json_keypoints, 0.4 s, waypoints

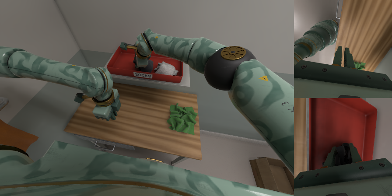R 594 176 1165, 44 40 -81, 79 26 56, 36. L 279 200 1116, -1 0 -100, 100 -1 -1, 9. Base. Head 11 54. Camera 92 15 1555, 57 12 -81, 20 -98 0
{"right": {"points": [541.4, 128.1, 1261.6, 571.9, 168.4, 1149.3, 615.9, 183.0, 1180.3]}, "left": {"points": [280.3, 200.0, 1235.8, 293.7, 199.6, 1115.7, 265.2, 199.8, 1116.0]}, "base": [0.0, 0.0, 0.000], "head": [0.199, 0.949]}

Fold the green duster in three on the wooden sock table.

{"right": {"points": [525.5, 142.4, 1285.0, 556.4, 182.8, 1172.8, 600.2, 197.4, 1203.9]}, "left": {"points": [280.2, 199.9, 1236.1, 294.0, 199.5, 1116.0, 264.7, 199.8, 1116.2]}, "base": [-0.1, 0.0, 0.000]}
